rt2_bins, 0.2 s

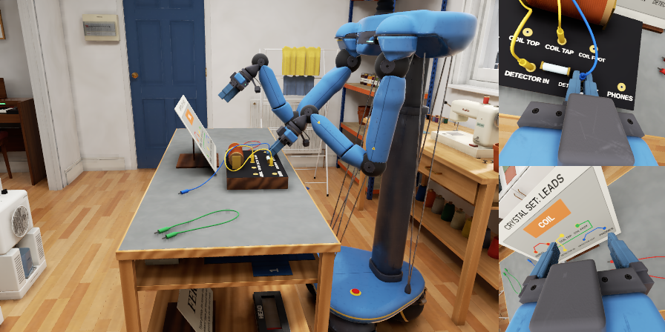R 643 -215 270, 72 0 -70, -27 -93 -27, 94. L 464 26 72, 70 2 -72, 2 -100 0, 11. Base. Camera 701 1490 493, -10 -95 -31, -100 10 1

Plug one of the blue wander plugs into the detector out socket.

0 128 128 128 128 128 128 0 127 128 132 128 128 129 188 128 128 128
